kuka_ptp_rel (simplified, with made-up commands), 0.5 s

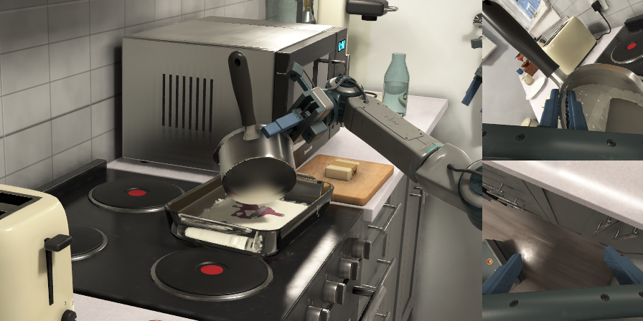R joints 40 10 77 33 -105 128, 719 -251 994, 20 38 -90, 86 -52 -3, 110. L joints 12 46 96 -37 -103 -152, 481 726 1103, -10 98 -16, 68 -5 -73, 9. Torso joints 828. Camera -503 1619 1451, 73 -62 -29, -64 -77 4

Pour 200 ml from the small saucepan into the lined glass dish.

L: GRIP(0.0)
